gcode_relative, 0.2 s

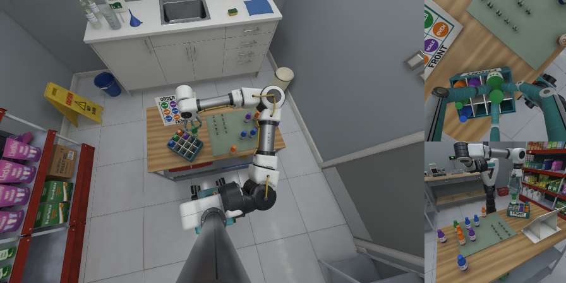R 496 -3 1046, -3 -1 -100, -99 -10 3, 20, tips 0 -14 198, 15 9 199, -16 9 199. Base. Camera 64 -20 1854, 36 -9 -93, -24 -97 0

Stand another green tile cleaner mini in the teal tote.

G91 G1 X-1.4 Y45.8 Z-0.6 A0.0 B0.0 C0.0 S5.0
